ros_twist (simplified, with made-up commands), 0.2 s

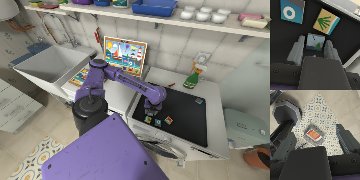R 258 -561 464, 0 0 -100, 0 -100 0, 94. L 348 195 22, 0 0 -100, -65 76 0, 48. Base. Head 50 52. Camera 98 57 608, 39 47 -79, 77 -64 0

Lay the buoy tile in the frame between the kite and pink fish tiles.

right_twist: {linear: {x: 0.000, y: 0.000, z: 0.000}, angular: {x: 0.00, y: 0.00, z: 0.00}}
right_gripper: {position: 0.094}
left_twist: {linear: {x: 0.000, y: 0.000, z: 0.000}, angular: {x: 0.00, y: 0.00, z: 0.00}}
left_gripper: {position: 0.000}
cmd_vel: {linear: {x: 0.000, y: 0.000}, angular: {z: 0.00}}
head: {pan: 0.00, tilt: 0.00}
